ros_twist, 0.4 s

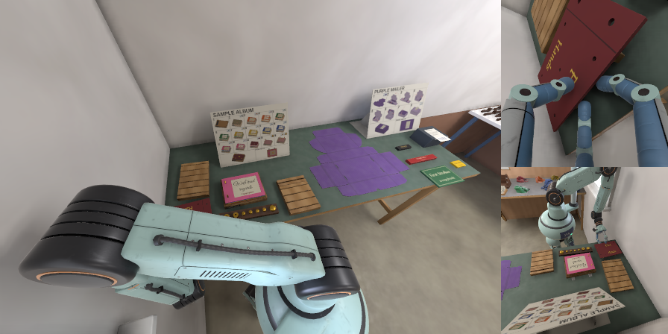R 372 169 29, 78 -33 -54, -50 21 -84, 31, tips 0 -23 147, 22 12 146, -20 11 146. Base. Head -43 50. Camera 27 157 731, 47 -45 -76, -69 -73 0

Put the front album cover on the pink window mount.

twist: {linear: {x: -0.050, y: 0.020, z: 0.010}, angular: {x: 0.00, y: 0.00, z: 0.00}}
gripper: {position: 0.030}
thumb: {thumb_x: 0.000, thumb_y: 0.000, thumb_z: 0.000}
index: {index_x: -0.005, index_y: -0.003, index_z: 0.000}
middle: {middle_x: 0.000, middle_y: 0.000, middle_z: 0.000}
cmd_vel: {linear: {x: 0.000, y: 0.000}, angular: {z: 0.000}}
head: {pan: 0.00, tilt: 0.00}
